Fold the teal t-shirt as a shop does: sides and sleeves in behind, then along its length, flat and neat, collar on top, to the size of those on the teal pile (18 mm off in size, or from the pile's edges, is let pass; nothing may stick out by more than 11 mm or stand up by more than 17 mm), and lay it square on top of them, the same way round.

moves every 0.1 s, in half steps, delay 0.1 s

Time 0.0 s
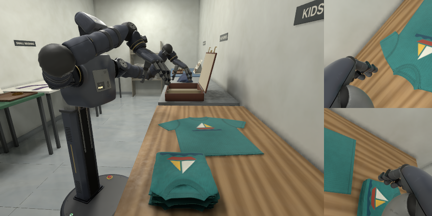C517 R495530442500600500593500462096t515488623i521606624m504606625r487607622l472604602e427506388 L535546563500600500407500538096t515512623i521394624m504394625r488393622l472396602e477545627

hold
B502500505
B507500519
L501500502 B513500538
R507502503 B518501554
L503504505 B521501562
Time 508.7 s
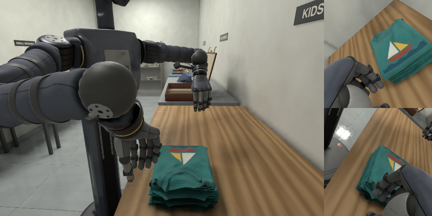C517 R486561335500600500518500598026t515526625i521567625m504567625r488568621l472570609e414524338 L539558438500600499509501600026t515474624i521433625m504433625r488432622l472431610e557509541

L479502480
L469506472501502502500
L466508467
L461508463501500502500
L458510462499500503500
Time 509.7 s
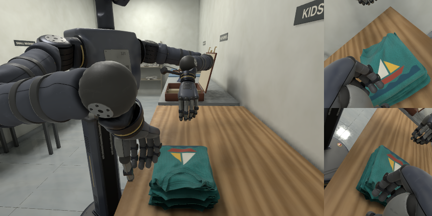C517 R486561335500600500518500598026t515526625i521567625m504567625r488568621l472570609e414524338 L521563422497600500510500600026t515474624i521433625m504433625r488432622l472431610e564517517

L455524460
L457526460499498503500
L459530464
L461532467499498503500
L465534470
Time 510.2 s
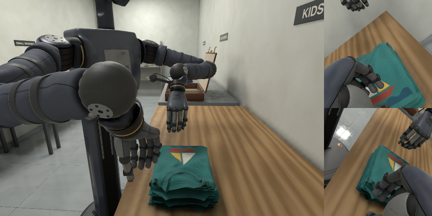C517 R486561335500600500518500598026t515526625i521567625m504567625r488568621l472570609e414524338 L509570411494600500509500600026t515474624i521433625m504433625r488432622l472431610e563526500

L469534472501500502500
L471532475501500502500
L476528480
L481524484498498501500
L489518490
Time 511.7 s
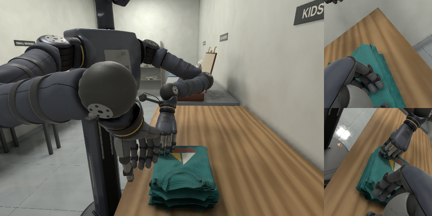C517 R486561335500600500518500598026t515526625i521567625m504567625r488568621l472570609e414524338 L499588403492600500508500600026t515474624i521433625m504433625r488432622l472431610e557539489

L500514500
L500510500
hold
hold
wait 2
L500494500i500499501
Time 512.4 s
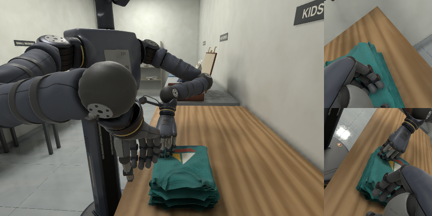C517 R486561336500600500518500598026t515526625i521567625m504567625r488568621l472570609e414524338 L499590403492600500508501600026t515474624i521433625m504433625r488432622l472431610e557540490

L500486500
L500478500r500499500
L500470500
L501466502i500501499
L501466502
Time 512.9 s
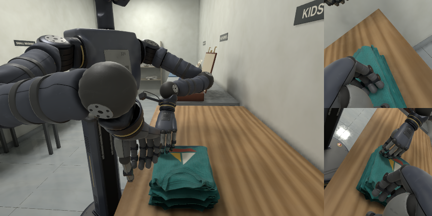C517 R486561335500600500518500598026t515526625i521567625m504567625r488568621l472570609e414524338 L499585403492600500508500600027t515474624i521432626m504433625r488432622l472431610e557538489

L503470501r500501500
L504470500
L509472499
L514472501e512474504
L523474500
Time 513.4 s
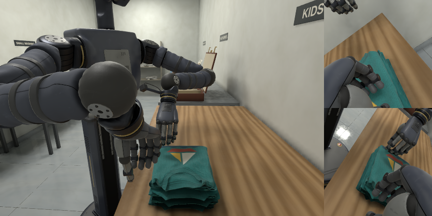C517 R486561335500600500518500598026t515526625i521567625m504567625r488568621l472570609e414524338 L501577403492600500508500600026t515474624i521433625m504433625r488432622l472431610e559534488

L529476501
L533480501
L536482502
L536484502
L533488501
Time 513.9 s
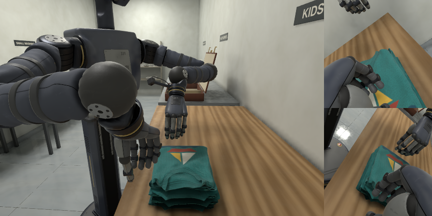C517 R486561335500600500518500598026t515526625i521567625m504567625r488568621l472570609e414524338 L510571403492600500508500600026t515474624i521433625m504433625r488432622l472431610e563527493

L529492501
L526494501
L516496500
hold
hold
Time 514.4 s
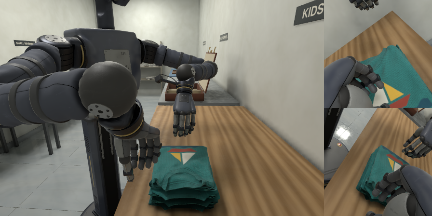C517 R486561335500600500518500598026t515526625i521567625m504567625r488568621l472570609e414524338 L515569403492600500508500600026t515474624i521433625m504433625r488432622l472431610e564525496

hold
L500500493500496500500
L503500486501490502500
L506502480501484502500
L509504476500482500500
L508504474499480498500
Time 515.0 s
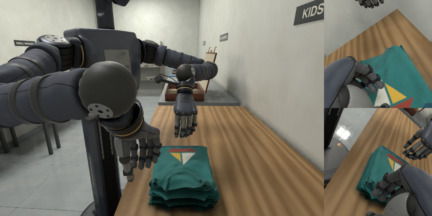C517 R486561335500600500518500598026t515526625i521567625m504567625r488568621l472570609e414524338 L516570400491600500499500600026t515474624i521433625m504433625r488432622l472431610e563526492

L508504474499478498500
L509508473500476500500
L508510471500474500500
L507512473500474500500
L507514473500476500500
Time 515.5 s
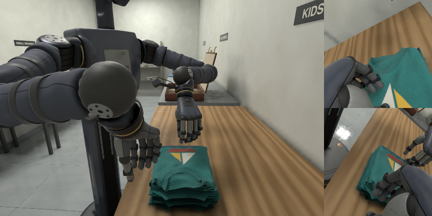C517 R486561335500600500518500598026t515526625i521567625m504567625r488568621l472570609e414524338 L519571393491600498480500598026t515474624i521433625m504433625r488432622l472431610e561529487

L508516474500474500500e490510471
L507516477499474498500
L505516478499476498500
L504518479500478500500
L505520481500482500500
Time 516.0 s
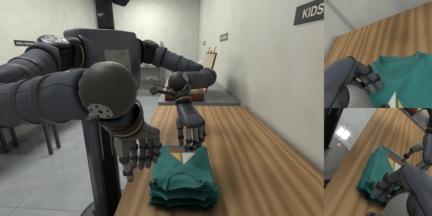C517 R486561335500600500518500598026t515526625i521567625m504567625r488568621l472570609e414524338 L521576386492600496456500590026t515474624i521433625m504433625r488432622l472431610e557534478

L502522485500486500500
L503524489500490500500
L502522492500492500500
L501518495
L499514498
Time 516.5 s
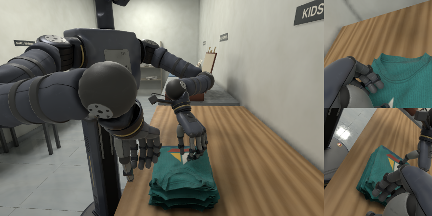C517 R486561335500600500518500598026t515526625i521567625m504567625r488568621l472570609e414524338 L521582382492600496446500584026t515474624i521433625m504433625r488432622l472431610e554537475

L498512501
L498512501
L500514500
L500512500
L500512500
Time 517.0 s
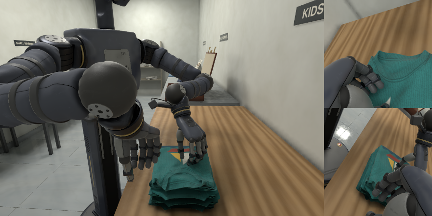C517 R486561335500600500518500598026t515526625i521567625m504567625r488568621l472570609e414524338 L521585382492600495446500584026t515474624i521433625m504433625r488432622l472431610e553539475

L500512500
L500514500
L500514500
L501512502
L501512502
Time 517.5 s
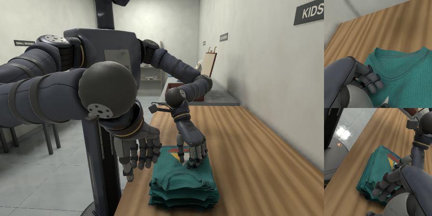C517 R486561335500600500518500598026t515526625i521567625m504567625r488568621l472570609e414524338 L521589382493600495446500584026t515474624i521433625m504433625r488432622l472431610e552541476

Li500499501
hold
Lr500499500
hold
Li500499500
hold
L500502500
L500492500e505490497
L500478500e507484496
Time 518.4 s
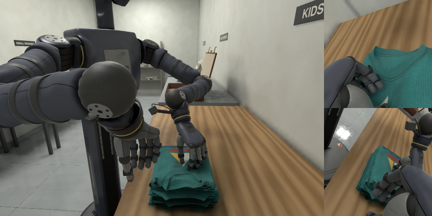C517 R486561336500600500518500598026t515526625i521567625m504567625r488568621l472570609e414524338 L521589382493600495446500584026t515474624i521433626m504432625r488432621l472431610e553540476

L500466500e507484496
L498460501e509482495
L501460502
L501464502500502500500
L502468503499506498500
